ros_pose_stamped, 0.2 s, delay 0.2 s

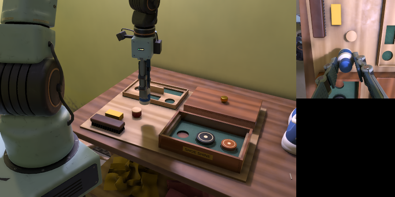R 442 105 142, 0 0 -100, 85 53 0, 35. Base. Camera -156 -484 592, 62 60 -50, 69 -72 0
pose: {position: {x: 0.4421, y: 0.1051, z: 0.1424}, orientation: {x: -0.485, y: -0.875, z: 0.000, w: 0.000}}
gripper: {position: 0.0353}
base: {forward: 0.0000, left: 0.0000, turn_left: 0.000}

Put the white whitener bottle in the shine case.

pose: {position: {x: 0.4532, y: 0.0122, z: 0.1482}, orientation: {x: -0.509, y: -0.861, z: 0.002, w: -0.002}}
gripper: {position: 0.0000}
